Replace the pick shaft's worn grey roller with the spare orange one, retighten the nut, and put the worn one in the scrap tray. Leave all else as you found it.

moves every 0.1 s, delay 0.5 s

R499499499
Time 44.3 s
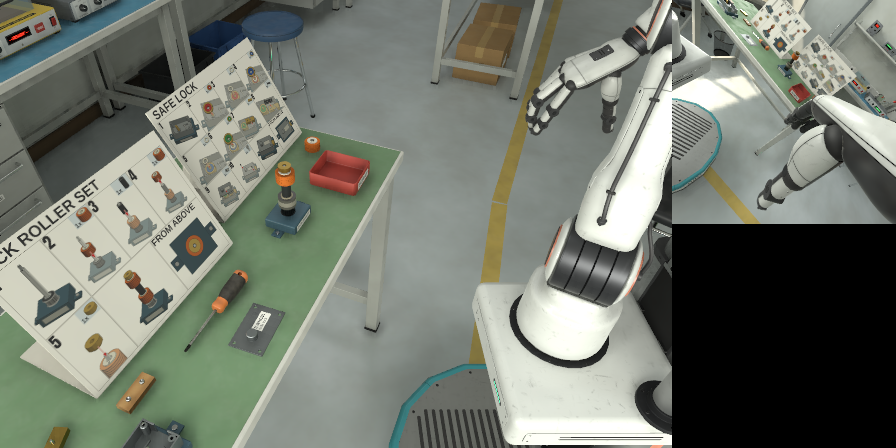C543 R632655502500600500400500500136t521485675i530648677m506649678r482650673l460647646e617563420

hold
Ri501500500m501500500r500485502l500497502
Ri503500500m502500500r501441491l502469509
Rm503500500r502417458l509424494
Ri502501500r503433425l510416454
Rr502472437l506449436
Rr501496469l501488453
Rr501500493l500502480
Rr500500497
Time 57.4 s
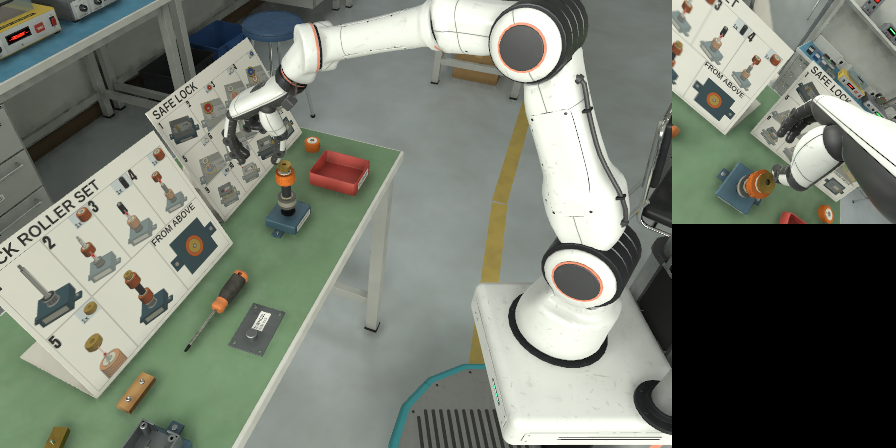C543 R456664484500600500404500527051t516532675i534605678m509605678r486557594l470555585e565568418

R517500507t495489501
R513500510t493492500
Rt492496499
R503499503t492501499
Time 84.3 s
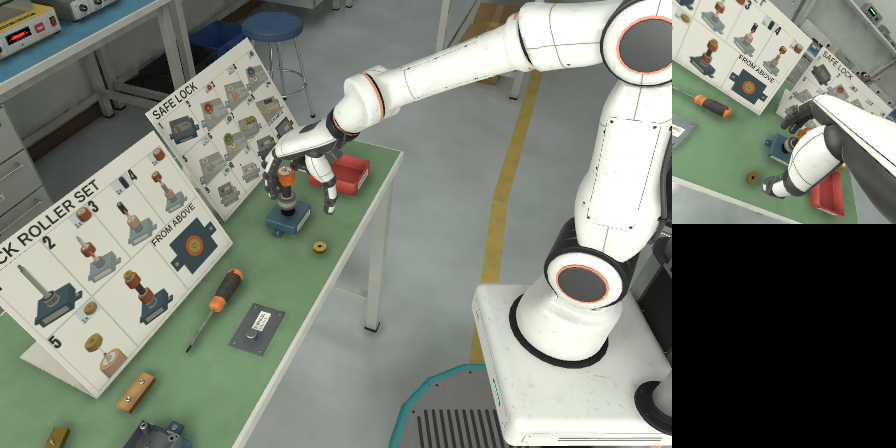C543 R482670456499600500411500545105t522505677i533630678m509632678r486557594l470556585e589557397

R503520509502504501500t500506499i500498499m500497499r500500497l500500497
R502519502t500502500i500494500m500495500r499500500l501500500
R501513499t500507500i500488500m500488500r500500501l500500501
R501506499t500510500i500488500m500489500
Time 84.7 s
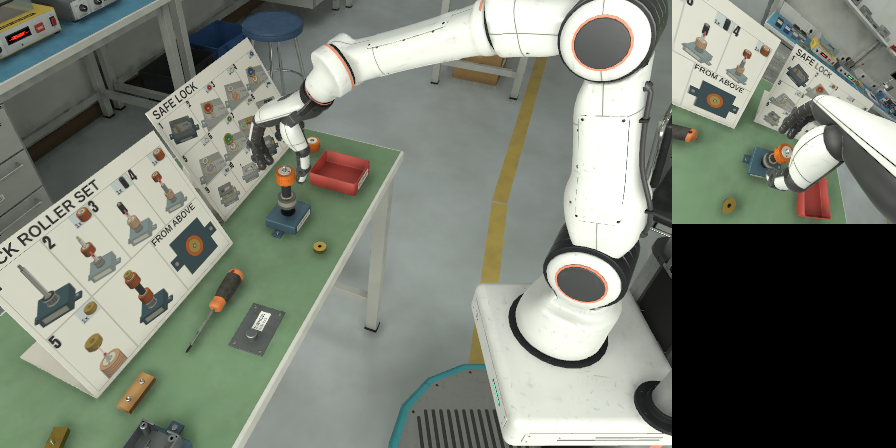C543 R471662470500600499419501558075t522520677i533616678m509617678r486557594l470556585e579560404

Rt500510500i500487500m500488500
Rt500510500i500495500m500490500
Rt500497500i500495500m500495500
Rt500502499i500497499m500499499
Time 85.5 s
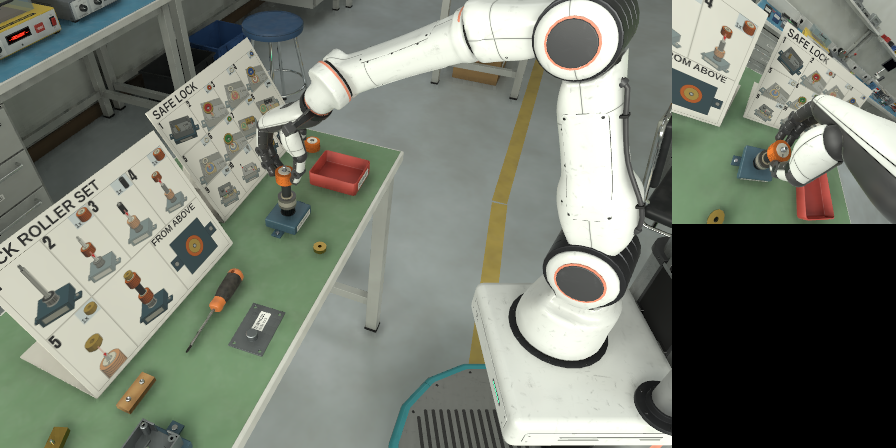C543 R471671479500600500424500565037t522536677i534594678m509594678r486557594l469556585e575561407

R501468499500499500500r500500496
R499471493500496500500r500501496l501501497
R495480483499492500500m499493497r499501496l500501497
R491494471499488500500
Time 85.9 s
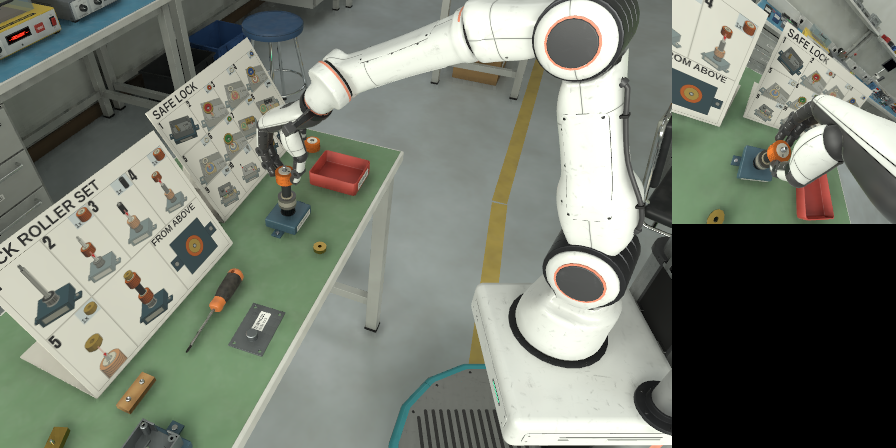C543 R471670479500600500424500565035t522537676i534593678m509593678r486557591l470556582e575561407

R488509462500485500500r499501496l500501497
R487522460500483500500
R488532463499482500500r500501497l500501497
R491539471499482500500
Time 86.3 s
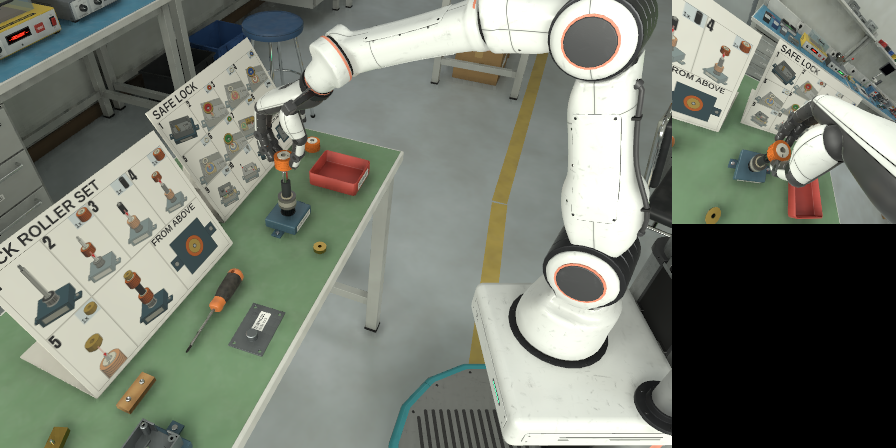C543 R471660479499600500423499564034t522537677i534592679m509592678r486557587l470557578e579560404

R494545477499482501500r500502499
R496546484499483501500
R497545490499484501500
R499544494499486501500
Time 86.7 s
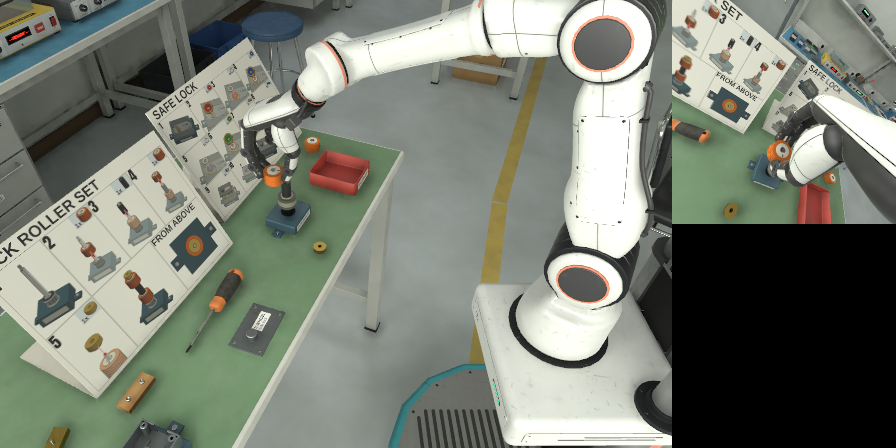C543 R466659465500600501412500547034t522537677i534592679m508592678r486558582l469559575e579559402

R500539497499489501500
R501532499499492501500
R501523500
R501513500t501509498i499495499m500496499
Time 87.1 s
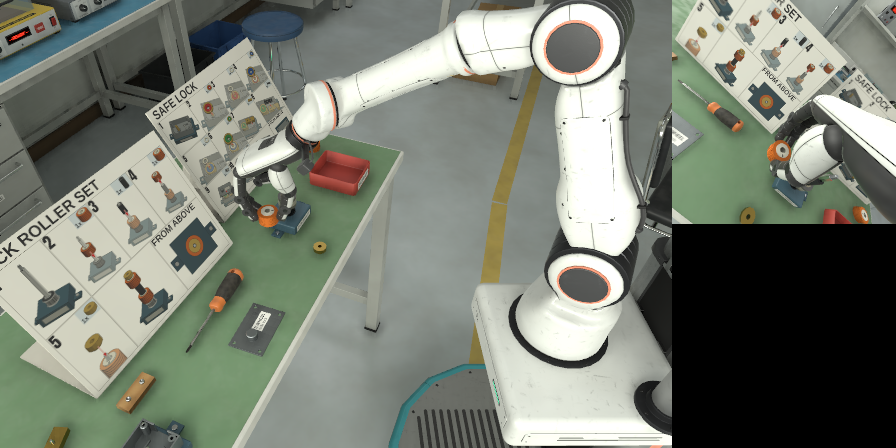C543 R463677453501600501402501522034t522537677i534591679m508592678r486560580l469559572e572562406

Rt500502500i500499500m500499500
Rt500499500i500501500m500501500
Rt500499500i500502500m500502500
Rt500498500i500502500m500502500
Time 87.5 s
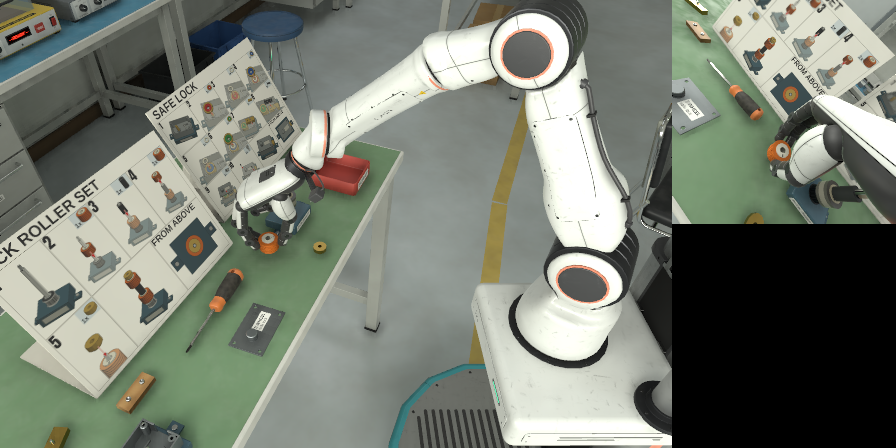C543 R462697451501600500400501501034t522537677i534592679m508592678r486560580l469559572e563567413

R501499500t500498500i500503500m500503500
Rt500494500i500509500m500508500r500499502l501498503
Rt500491500i500512499m500511500r500496505l501497504
Rt500494500r500498508l501497507
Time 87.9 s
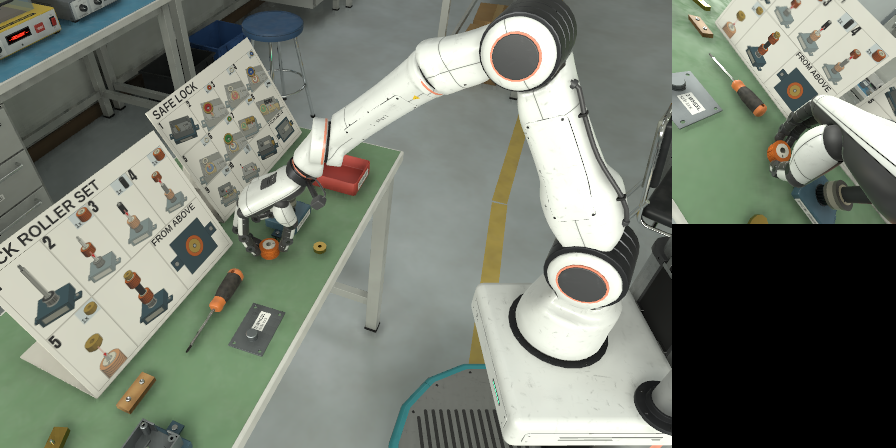C543 R462700451500600500400500500036t521535677i534592679m508592678r486560580l469559572e561569414

Rt500498500r500499506
hold
R501493499r500500503l500500502
R501484499500501500500r500500503l500500502
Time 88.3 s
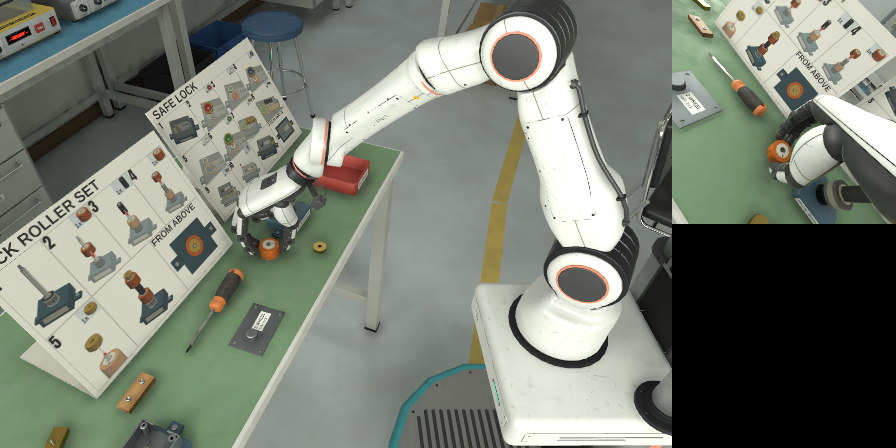C543 R462700451500600500400500500048t521530677i534600679m509600678r486559581l469558574e561569414

R502473502500506500500r500500503l501500502
R503463506500512500500t500501500m500499500r500500503l501500503
R505457511500515500500t500506500i499494500m500495500
R506456516500516500500i499489500m500495500
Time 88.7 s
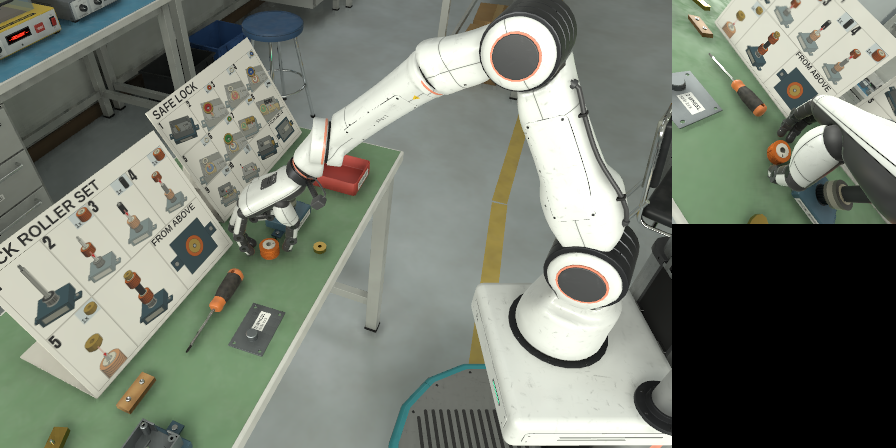C543 R462700451500600500400500500058t521526677i534607678m509606678r486557589l470556580e561569414

R508458522500517500500t500505500i500495500m500495500r500500501
R510461527500518499500t500504500i500495500m500495500
R511467531500517499500t500504500i500498500
R512471537501517499500t500502500i500499500m500499500
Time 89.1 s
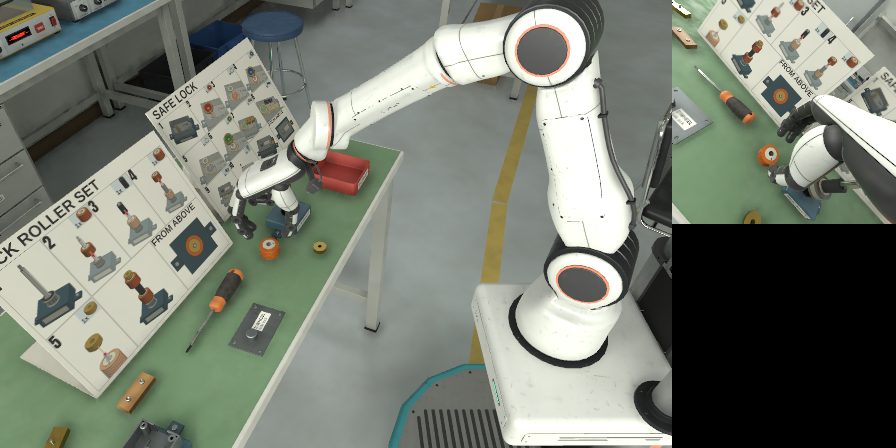C543 R463687453500600500401500513057t521527677i534606678m509605678r486557593l470555584e567565410

R513484535501515499500t500506499i500497500m500497499r500500498l500500498
R511499529501513499500t500502500i500499500m500498500r499500500l500500501
R508516521501512499500m500499500l500500501
R504529512501511499500i500499500r500500501
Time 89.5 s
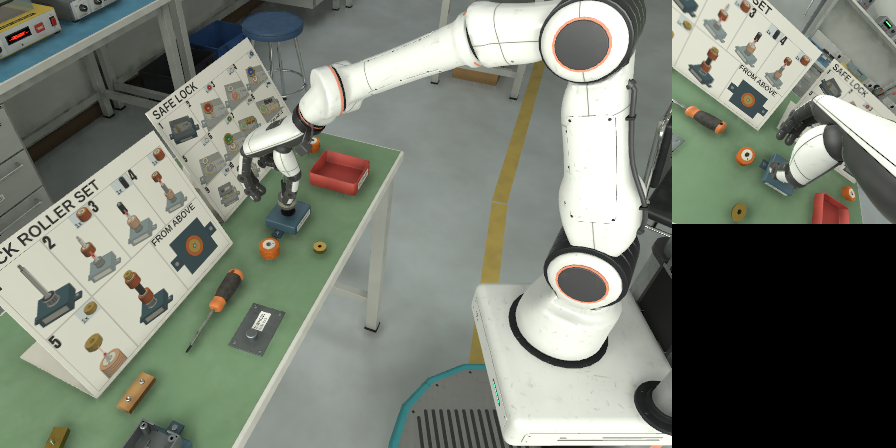C543 R466670463499600499407499538042t521534677i534597678m509598678r486557594l470556584e576561405

R502530505501508499500t500505500i500494500m500494500
R501523501t500511500i500488500m500489500
R501514500t500512500i500488500m500488500
R502507500t500511500i500494500m500493500
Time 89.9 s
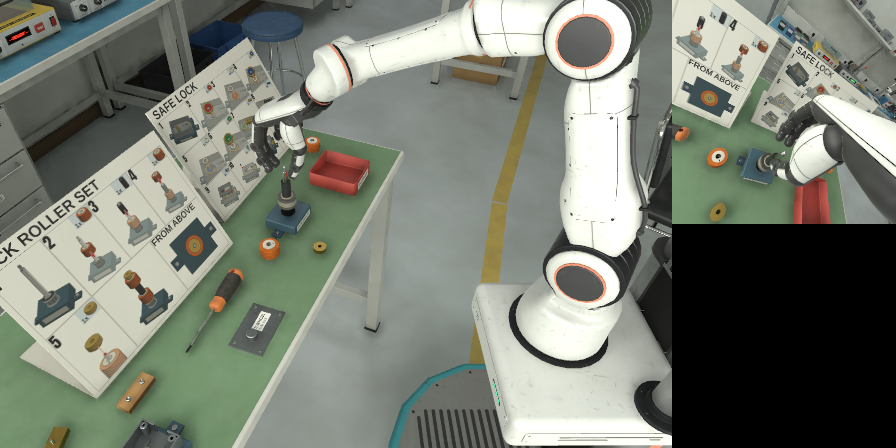C543 R470665476499600499417500555035t522538676i534595678m508595678r486557593l470556584e577560406

Rt500499500i500495500m500495500
Rt500503498i500498499m500499499
Rt501508497i499495498m500497498r500500497l501500497
Rt501514496i499495498m500496498r500500496l501501496
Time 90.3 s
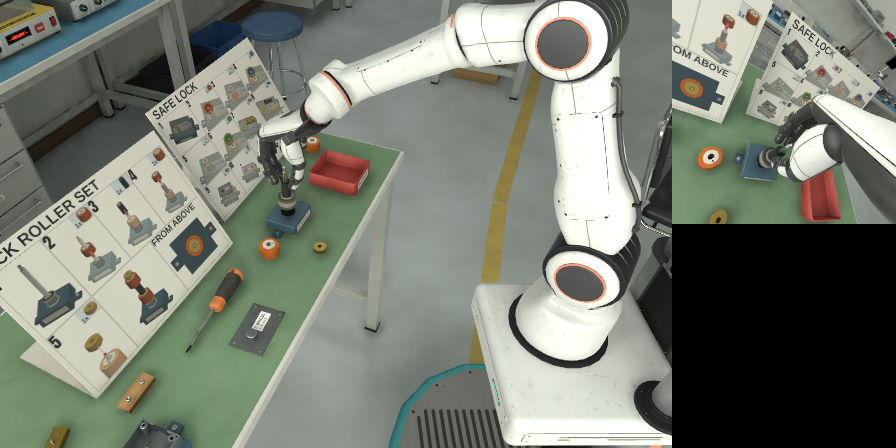C543 R471677479500600499424501565020t521545677i534586678m509587678r486557594l470556585e573562409

Ri499494498m500496498r500500496
R500493499t501513496m500496498r500500496l501501496
R500484500r500500496
R501472500r500501496l500501497
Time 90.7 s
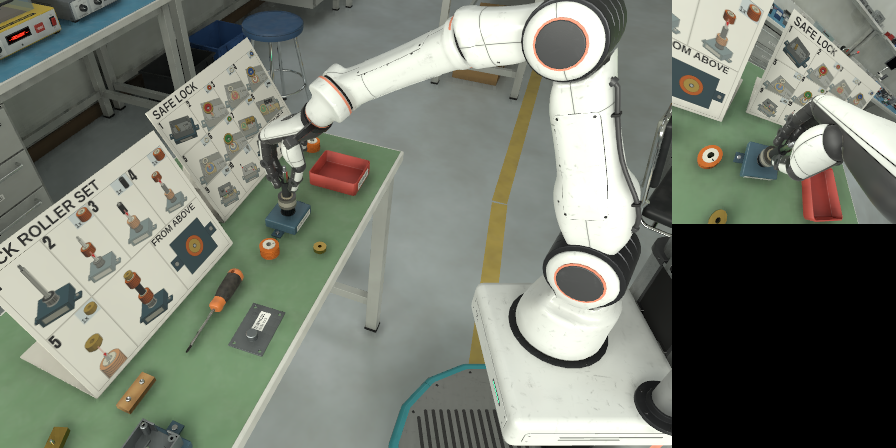C543 R471678479500600500424500564015t521546677i534582679m509582678r486557594l470556585e572563409

R501463500t501512497r500501496l500501497
R501458500
R500459500500500500500i498493498r500501496l500501497
R504469499500501500500
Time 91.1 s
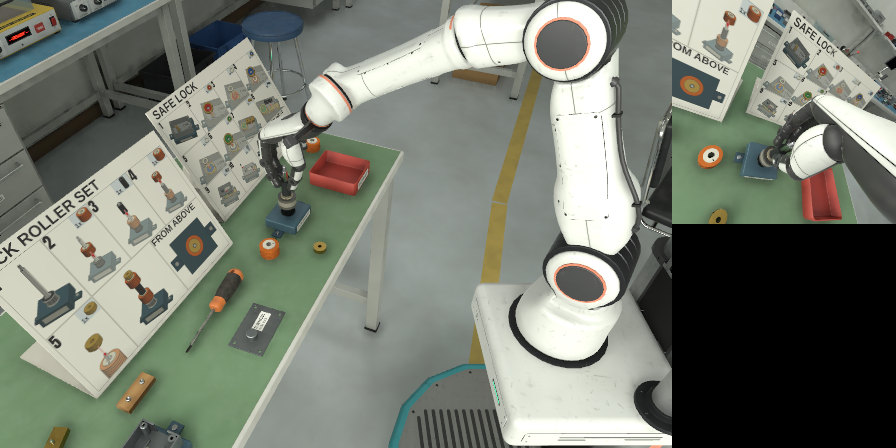C543 R471677479500600500424500564012t521549676i534582678m509582677r486557589l470557580e573563409

R510481496500503500500m500495498r499501497l500501497
R519498492499505500500
R526514489500506500500r499502498
R531527487500508500500
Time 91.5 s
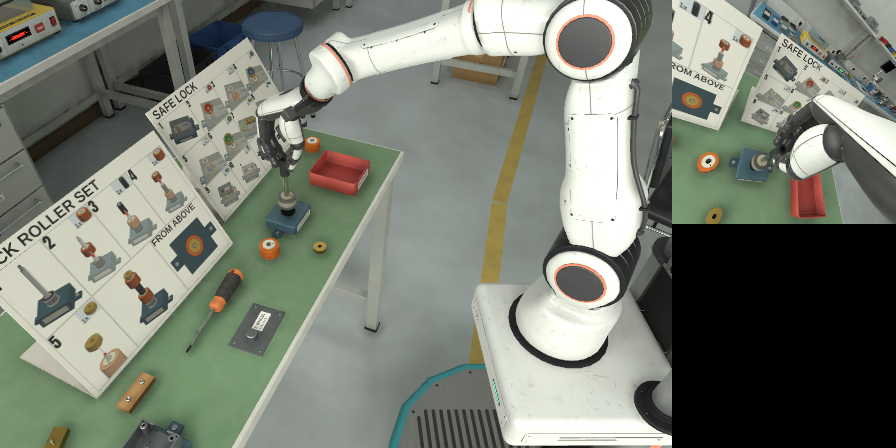C543 R471661479500600500424500564012t521549676i534582678m509582677r486558584l470558576e577560406

R532533487500509499500
R532539487500510499500
R529541488500510499500
R524541490500509499500
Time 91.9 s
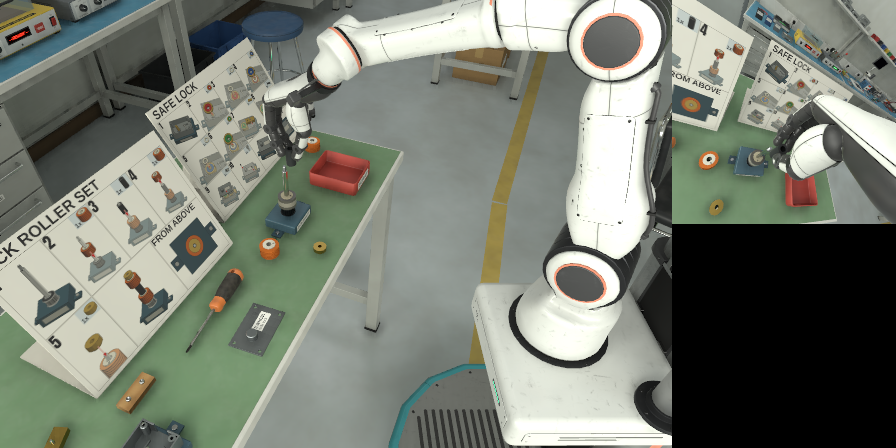C543 R475655478499600500426500568012t521549676i534582678m509582677r486559580l469559573e583559402

R519539492500508499500
R515538493500508500500
R509535496500506500500
R505531497500504500500
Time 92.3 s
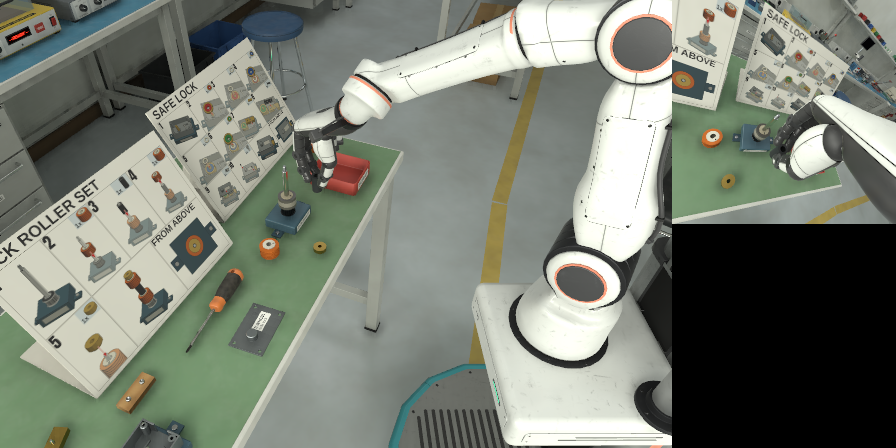C543 R489669473499600500436499577012t521549676i534582678m509582677r485560580l469559572e589557397

R502522499
R501513499t501508498i499495498m500497499
R500504500501501500500t500502500i500499500m500499500
R500499500t500499500i500501500m500501500
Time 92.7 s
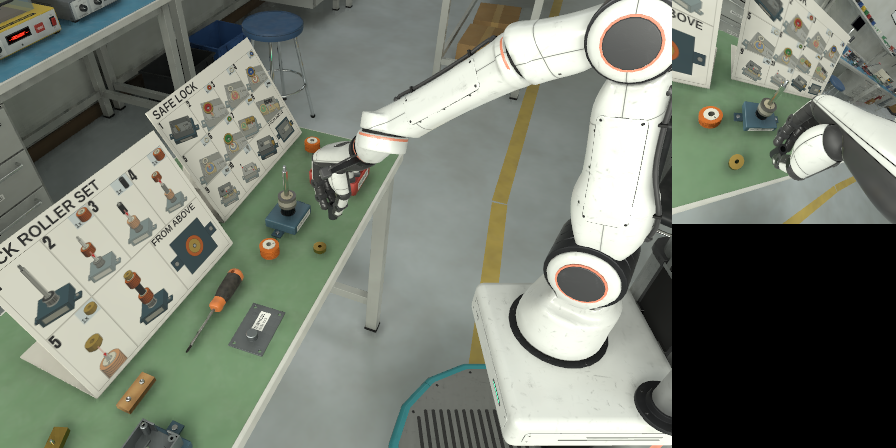C543 R498686469499600500447500585012t521549676i534582678m509582677r485560580l469559572e586558399

Rt500499500i500502500m500502500
Rt500498500i500502500m500502500
Rt500498500i500502500m500503500
Rt500494500i500508500m500507500r500499502l500499502
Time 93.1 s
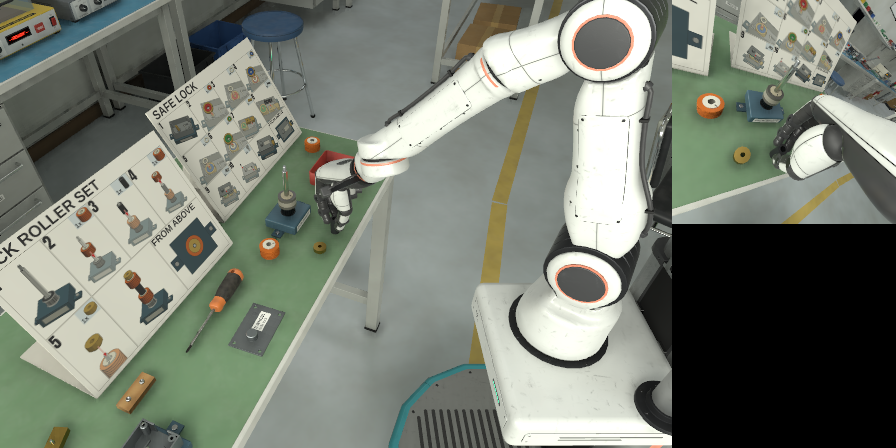C543 R499697469499600499450500586012t521549677i534582678m509582677r485560580l469559572e580559403

Rt500491500i499511500m500510500r501496505l501496504
Rm500508500r500498508l501497507
Rm500505500l501499504
Rr500500503l501500503
